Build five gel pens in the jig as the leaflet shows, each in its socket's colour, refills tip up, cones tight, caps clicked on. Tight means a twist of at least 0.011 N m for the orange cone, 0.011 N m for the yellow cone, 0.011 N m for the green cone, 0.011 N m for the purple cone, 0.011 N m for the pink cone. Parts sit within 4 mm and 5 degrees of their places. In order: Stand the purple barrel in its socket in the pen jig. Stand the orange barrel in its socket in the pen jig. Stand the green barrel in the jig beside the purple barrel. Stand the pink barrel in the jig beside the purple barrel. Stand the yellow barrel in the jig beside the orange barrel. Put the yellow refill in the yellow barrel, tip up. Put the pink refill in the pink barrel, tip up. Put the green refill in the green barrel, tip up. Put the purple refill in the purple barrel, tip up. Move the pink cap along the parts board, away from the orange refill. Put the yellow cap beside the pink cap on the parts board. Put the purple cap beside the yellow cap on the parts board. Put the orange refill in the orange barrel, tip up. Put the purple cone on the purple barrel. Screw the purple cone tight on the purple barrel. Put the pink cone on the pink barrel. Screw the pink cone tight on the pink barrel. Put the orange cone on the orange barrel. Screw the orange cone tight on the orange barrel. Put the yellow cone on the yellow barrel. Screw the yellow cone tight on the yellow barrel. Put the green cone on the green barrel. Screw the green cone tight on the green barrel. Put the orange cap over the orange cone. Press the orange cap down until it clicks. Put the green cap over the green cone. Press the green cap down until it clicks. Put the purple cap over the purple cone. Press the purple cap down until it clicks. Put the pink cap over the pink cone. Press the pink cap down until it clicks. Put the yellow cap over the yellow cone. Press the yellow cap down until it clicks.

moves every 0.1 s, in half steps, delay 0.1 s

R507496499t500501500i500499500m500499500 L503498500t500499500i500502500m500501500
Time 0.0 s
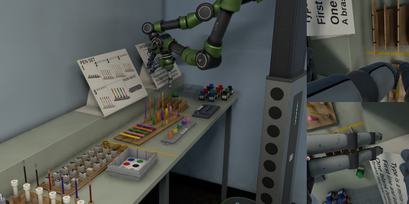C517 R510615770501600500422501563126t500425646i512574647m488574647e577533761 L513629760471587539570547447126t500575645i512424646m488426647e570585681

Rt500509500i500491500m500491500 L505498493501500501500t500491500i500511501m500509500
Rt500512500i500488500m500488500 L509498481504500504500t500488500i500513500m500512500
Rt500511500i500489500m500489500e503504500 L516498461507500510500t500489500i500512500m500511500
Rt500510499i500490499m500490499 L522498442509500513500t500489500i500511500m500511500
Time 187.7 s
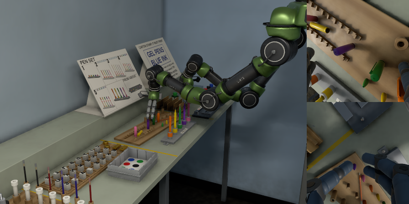C517 R549653725502600497550497414014t500484646i512515647m488516647e630642705 L500663684489590457510544589126t500574646i512426647m488426647e572625643

L513502505t500502499
L514502503
L515502505
L515502505t500502499
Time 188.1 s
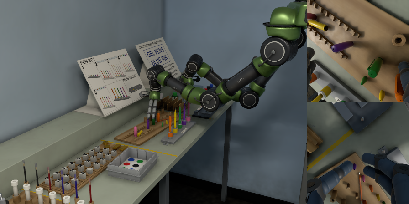C517 R549653725502600497550497414014t500484646i512515647m488516647e630642705 L501663685489590457510544589126t500574646i512426647m488426647e573625643

L515502505t500502499
L514502506
L514502506t500502499
L514502506
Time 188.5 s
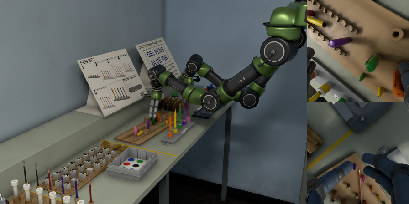C517 R549653725502600497550497414014t500484646i512515647m488516647e630642705 L503663686489590457510544589126t500575646i512426647m488426647e574626643

L514502503
L514502503
L514502503t500501499
L514502506
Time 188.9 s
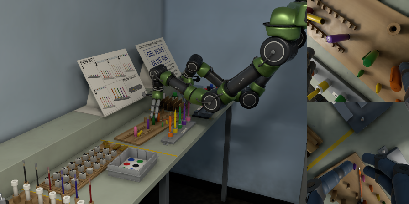C517 R549653725502600497550497414014t500484646i512515647m488516647e630642705 L505663687489590458510543589126t500576645i512426647m488426647e575627643

L514502506
L514502506
L514502503
L514502503t500501500
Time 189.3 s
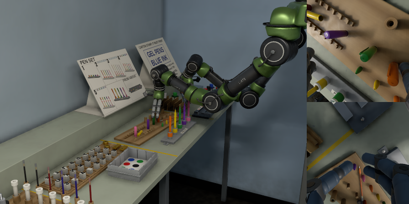C517 R549653725502600497550497414014t500484646i512515647m488516647e630642705 L506663688489590457510544589126t500575645i512426647m488426647e576627644

hold
hold
L506502500
hold
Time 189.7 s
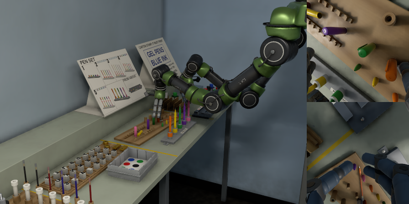C517 R549653725502600497550497414014t500484646i512515647m488516647e630642705 L508663689489590458510543589126t500575645i512426647m488426647e577628644

hold
Lt500501500
L503500500
L504494502
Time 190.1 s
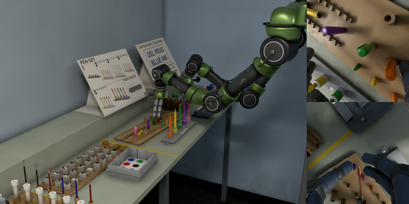C517 R549653725502600497550497414014t500484646i512515647m488516647e630642705 L508663689489590458510543590126t500575646i512426647m488426647e577628644

L506488503
L508480503
L513482502504502499500t500499500
L519492497514500498500
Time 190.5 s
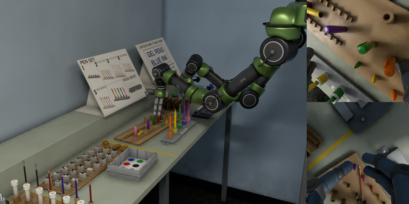C517 R549653726502600497550497414014t500484646i512515647m488516647e630642705 L508662689489590457510544589126t500576645i512426647m488426647e577627644

L524506491521500497500
L526514484527500497500
L523516484526500495500
L515516489521500497500
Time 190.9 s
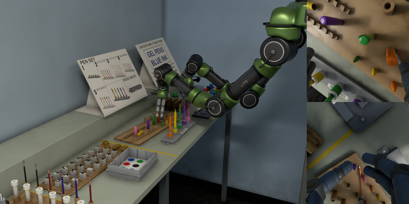C517 R549653725502600497550497414014t500484646i512515647m488516647e630642705 L512663688491594468511533594126t500575646i512426647m488426647e579632640

L507510493514500498500
hold
hold
hold
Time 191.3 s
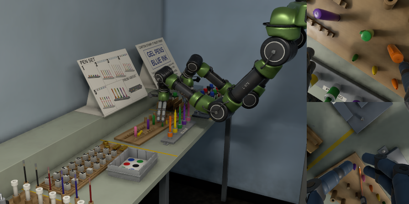C517 R549653725502600497550497414014t500484646i512515647m488516647e630642705 L513664687492597476512525596126t500575646i512426647m488426647e582635636

hold
L501502499
L500506500
L500508500
L501506501
hold
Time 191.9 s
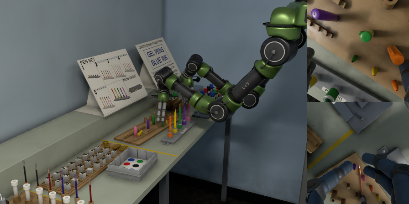C517 R549653725502600497550497414014t500484646i512515647m488516647e630642705 L513665687492597476512525596126t500575646i512426647m488426647e582635636

L506502500
L507502502
L511500503
L513500505t500501500
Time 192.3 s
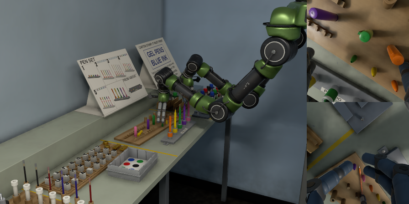C517 R549653725502600497550497414014t500484646i512515647m488516647e630642705 L513666688492597477512524596126t500575646i512426647m488426647e582636636

L514500506
L515500508
L515500508
L515500508
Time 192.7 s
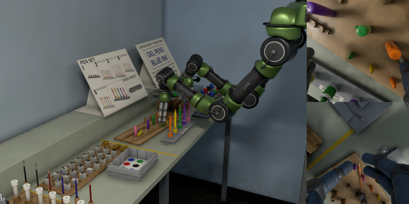C517 R549653725502600497550497414014t500484646i512515647m488516647e630642705 L515666689492597477512524596126t500576646i512426647m488426647e583636636

L514500506
hold
L507500502
hold
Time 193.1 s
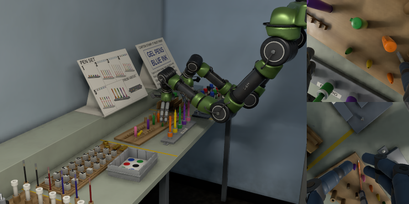C517 R549653725502600497550497414014t500484646i512515647m488516647e630642705 L517666690492597477512524596126t500576646i512426647m488426647e584637636

Lt500499500
hold
hold
hold
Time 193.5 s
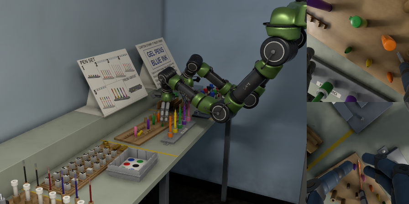C517 R549653725502600497550497414014t500484646i512515647m488516647e630642705 L517666690492597477512524596126t500575645i512426647m488426647e584637636

hold
L503498500
L501494499
L497492497
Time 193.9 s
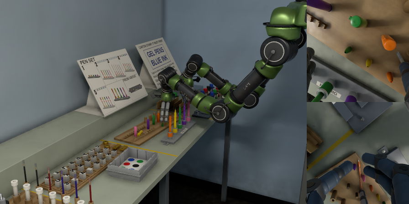C517 R549653725502600497550497414014t500484646i512515647m488516647e630642705 L517666690492597477512524596126t500575645i512426647m488426647e584637636

L493492495
L486494494
L483496491
L483498491
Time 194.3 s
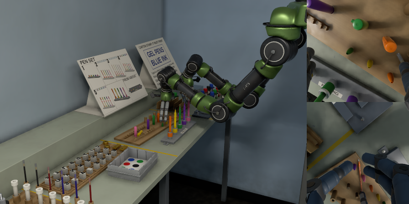C517 R549653725502600497550497414014t500484646i512515647m488516647e630642705 L516665689492597476512525596126t500575645i512426647m488426647e583636637

L488502492
L495504494
L500506497
hold
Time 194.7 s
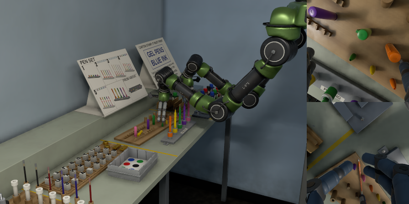C517 R549653725502600497550497414014t500484646i512515647m488516647e630642705 L514665688492597476512525596126t500575645i512426647m488426647e582635636

L504502502
L508502503
L511502506
L515500508
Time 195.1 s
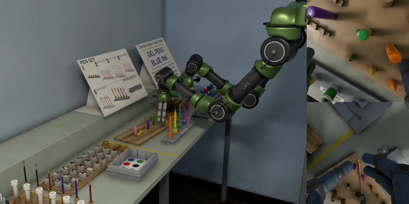C517 R549653725502600497550497414014t500484646i512515647m488516647e630642705 L514666688492597476512524596126t500575645i512426647m488426647e582636636

L518500508t500501500
L518500508
L518500508
L517500506
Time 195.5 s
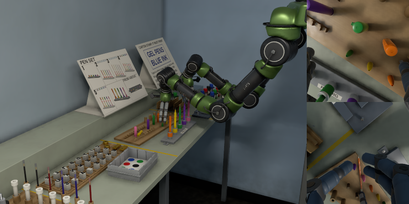C517 R549653725502600497550497414014t500484646i512515647m488516647e630642705 L516666690492597477512524596126t500575646i512426647m488426647e584636636

L515500508
L514500506
L513500505
hold
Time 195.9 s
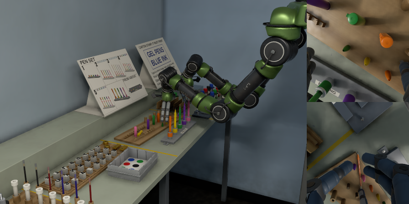C517 R549653725502600497550497414014t500484646i512515647m488516647e630642705 L518666691492597477512524596126t500575646i512426647m488426647e585637637

L507500502
hold
hold
hold
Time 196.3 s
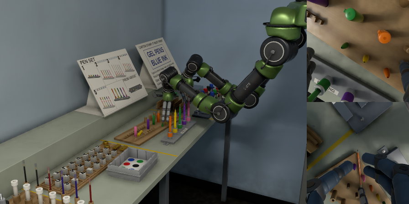C517 R549653725502600497550497414014t500484646i512515647m488516647e630642705 L519666692492597477512524596126t500575646i512426647m488426647e585637637

L503500500
L507500502
L510500505
L513500505
L514500506
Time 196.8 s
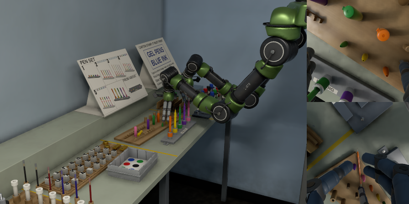C517 R549653725502600497550497414014t500484646i512515647m488516647e630642705 L520666692492597477512524596126t500575646i512426647m488426647e586637637

L517500506
L518500508t500500499
L518500508
L517500509
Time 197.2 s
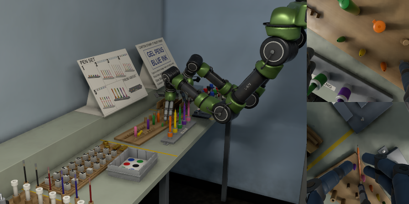C517 R549653725502600497550497414014t500484646i512515647m488516647e630642705 L522666693492597477512524596126t500575646i512426647m488426647e587638637

L515500508
L514500506
L513500505
Lt500500501
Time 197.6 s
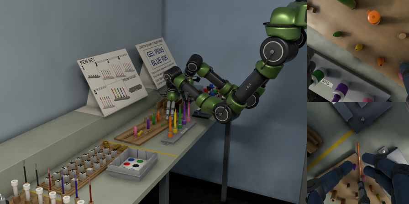C517 R549653725502600497550497414014t500484646i512515647m488516647e630642705 L525666695492597476512524596126t500575645i512426647m488426647e588638637

L506498503
hold
L503494500
L501490499
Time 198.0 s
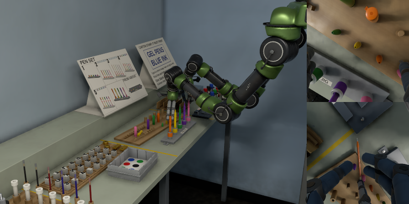C517 R549653725502600497550497414014t500484646i512515647m488516647e630642705 L526666695492597477512524596126t500575646i512426647m488426647e588638638

L501482499
L500466500
L497448500
L485430498503500500500
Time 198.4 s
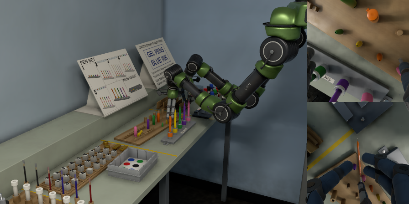C517 R549653725502600497550497414014t500484646i512515647m488516647e630642705 L525662695492597476512525596126t500575646i512426647m488426647e588638638

L472422493507500499500
L459416488513500499500
L451416485514498498500
L454426485513498499500
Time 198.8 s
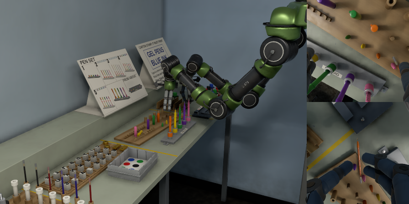C517 R549653726502600497550497414014t500484646i512515647m488516647e630642705 L520650694492598481512520597126t500575646i512426647m488426647e583634640

L462444488510500499500
L479466492507500499500
hold
hold
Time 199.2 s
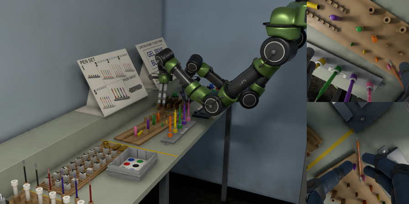C517 R549653725502600497550497414014t500484646i512515647m488516647e630642705 L514641693493599486512515598126t500575646i512426647m488426647e576629640

hold
hold
R503514500499500499500 L490492474508504512500t500492500i500509500m500509500
R504528499499502499500 L480486445515506522500t500488500i500512500m500512500
R504542499 L466478404521510535500m500512500
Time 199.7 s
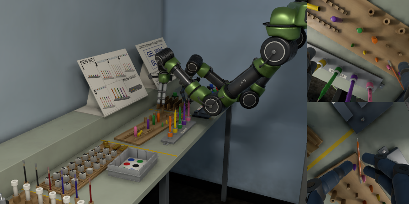C517 R549654726502600497550496414014t500484646i512515647m488516647e630642705 L513640691490599489512512599124t500571646i512431647m488430647e576629639

R503544497499502499500 L459472372522512545500t500490499i500510499m500511499
R502542496 L456470348516514550500t500490500i500510500m500511500
R503538497 L457470338509514554500t500489500i500511500m500511500
R503526497 L462472334500512554500t500489500i500512500m500512500
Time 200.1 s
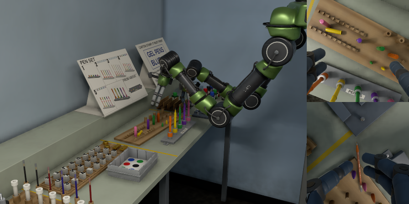C517 R549660725503600496549495413014t500484646i512515647m488516647e632644705 L506636673469595501516504599100t500560646i512442647m488443647e580638626

R503512500 L469474333495508554500t500489500i500511500m500512500
R503502500499502501500 L475476330491506552500t500489500i500511500m500512500
L482476329485504552500t500489500i500512500m500512500
L489476328482502552500t500489500i500512500m500512500
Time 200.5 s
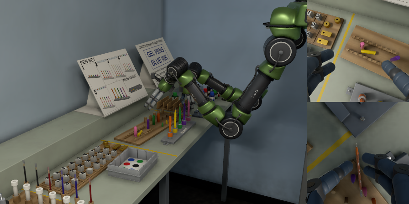C517 R549664725503600496549495413014t500484646i512515647m488516647e634645705 L499631645441581504520510597073t500547646i512455647m488457647e588646612

R501500501500500500500 L496476330482500552500t500488500i500512500m500512500
L506476337481496550500t500488500i500512500m500512500
L511474349484492547500t500488500i500512500m500512500
L515476380486492540500t500487500i500513500m500512500
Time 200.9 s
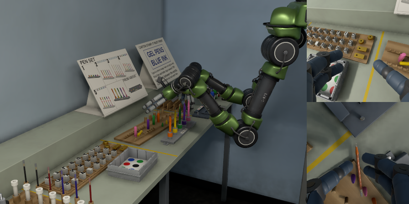C517 R549664725503600495549494413014t500484646i512515647m488516647e634645705 L497627613418557497515527595043t500531646i512470647m488472647e599651601

L515480410490492531500t500487500i500512500m500510500
L511486450493494520500t500493498i500506499m500505499
L507492478t500497500i500503500m500503500
R503498500 Lt500493498i500505499m500505499
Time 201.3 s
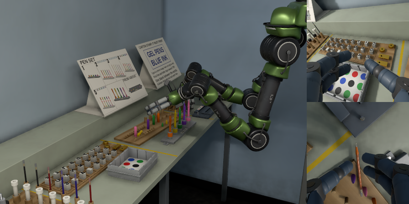C517 R549664725503600495549494413014t500484646i512515647m488516647e634645705 L499623598410542491506533594019t500519645i512482647m488482646e609653598

Lt500487496i500510497m500510497
R503498500 Lt500498499i500502499m500502499
Lt500503502i500499501m500498501
Lt500507503
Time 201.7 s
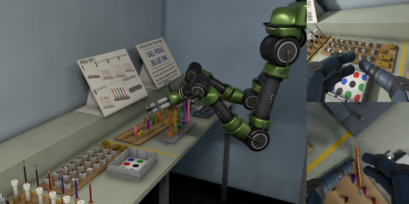C517 R549664725503600495549494413014t500484646i512515647m488516647e634645705 L499623598410541490505534594006t500511643i512488645m488488645e610654598

hold
L503498503i500499500
hold
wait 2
R504520499501498501500
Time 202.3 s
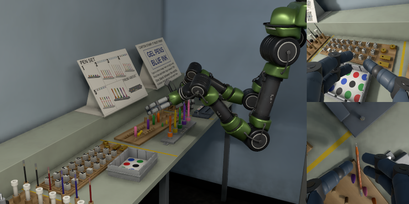C517 R549664725503600495549494413014t500484646i512515647m488516647e634645705 L499623598410541490505534594015t500517646i512484647m488484647e610654598

R504538499
R507548499
R506542500
R503526500
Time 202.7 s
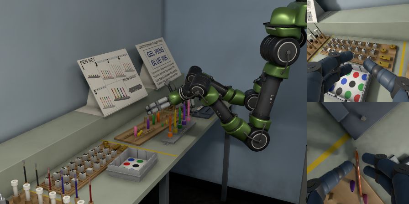C517 R549670725503600496549495413014t500484646i512515647m488516647e636646705 L499623598410541490505534594015t500517646i512484646m488484647e610654598

hold
hold
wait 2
R504498502t500506500i500495500m500494500
R504498502500502500500
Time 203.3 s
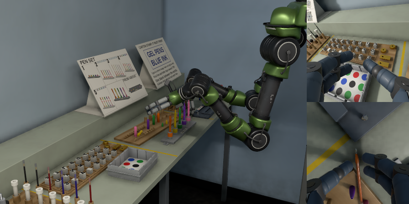C517 R549672725502600496549495413014t500484646i512515647m488516647e637646704 L499623598410541490505534594015t500517646i512484646m488484647e610654598

Rt500506500i500495500m500494500
Rt500506500i500494500m500494500
Rt500506500i500494500m500494500
R503498500t500502499i500499499m500498499
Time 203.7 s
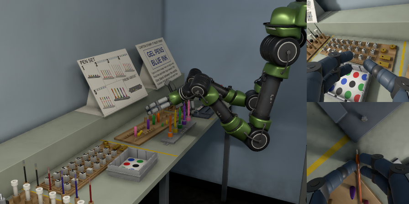C517 R550672725502600496549495413003t500489646i512510647m488510647e637646704 L499623598410541490505534594015t500517646i512484646m488484647e610654598

R503492500t500503498i500498498m500497498
R503486500
R503480500
R503474500
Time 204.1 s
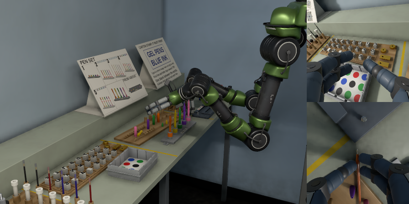C517 R550671725502600496549495413002t500490646i512510647m488509647e637646704 L499623598410541490505534594015t500517646i512484646m488484647e610654598

R503460500
R501444501
R501430501
R501422501
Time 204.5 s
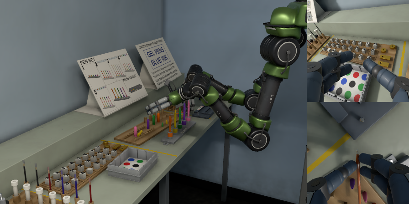C517 R550666725502600496549495413002t500490646i512510647m488509647e635645705 L499623598410541490505534594015t500517646i512484646m488484647e610654598

R503426500
R503436500
R503460500
R503478500
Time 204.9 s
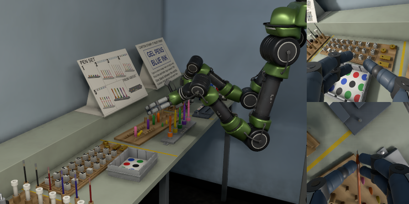C517 R550654725502600496549495413002t500490646i512510647m488509647e630643705 L499623598410541490505534594015t500517646i512484646m488484647e610654598

hold
hold
hold
R502482496496510520500
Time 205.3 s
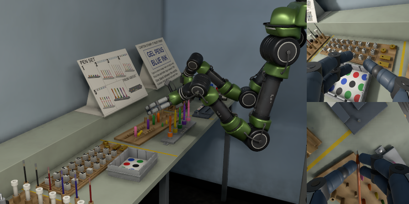C517 R550651725503600496549495413002t500490646i512510647m488509647e629642705 L499623598410541490505534594015t500517646i512484646m488484647e610654598

R500464489491522541500
R497444470479540568500
R491434451467552585500
R482434430448564594500
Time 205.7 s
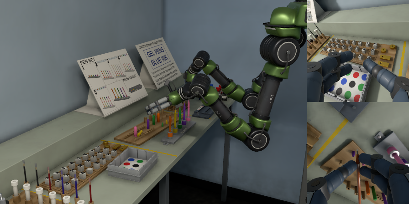C517 R548645722476597491536500407002t500490646i512510647m488509647e633644705 L499623598410542490505534594015t500517646i512484646m488484647e610654598

R474438415434568596500
R470446408418570591500
R467452405407568588500
R467456405397564580500
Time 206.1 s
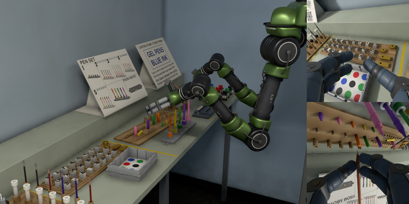C517 R542634707425563480504473404002t500490646i512510647m488509647e648651701 L499623598410541490505534594015t500517646i512484646m488484647e610654598

R466458407391562573500
R466458407383558564500
R464460408377554558500
R466462409373550551500
